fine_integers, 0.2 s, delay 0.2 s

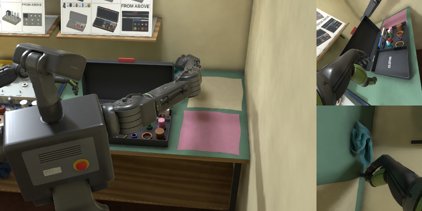R 620 -640 865, 38 -56 -74, 84 55 1, 3, tips 16 37 124, 20 51 125, 4 58 126, -12 50 122, -28 52 110. L 450 -45 991, 2 -17 -98, -19 97 -17, 55, tips 15 -12 124, 21 -82 125, 4 -82 126, -13 -82 122, -28 -85 109. Base. Camera -879 -81 1953, 75 -20 -63, -29 -96 -4
62014,-64010,86529,11689,21542,-4383,254,1630,3699,12350,2043,5092,12462,401,5815,12586,-1221,4981,12185,-2782,5195,10964,44970,-4522,99053,-2961,31110,-2752,5524,1519,-1154,12410,2127,-8163,12544,358,-8194,12552,-1277,-8229,12167,-2761,-8459,10919,0,0,0

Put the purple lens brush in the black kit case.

59294,-63987,88974,11231,21756,-4197,0,1430,4299,12150,2043,4992,12362,479,5031,12211,-1222,5060,12185,-2773,5191,10965,44979,-4516,99047,-2962,31107,-2749,5541,1549,-1187,12408,2051,-8119,12545,363,-8136,12555,-1274,-8248,12169,-2743,-8461,10920,-2,-2,3
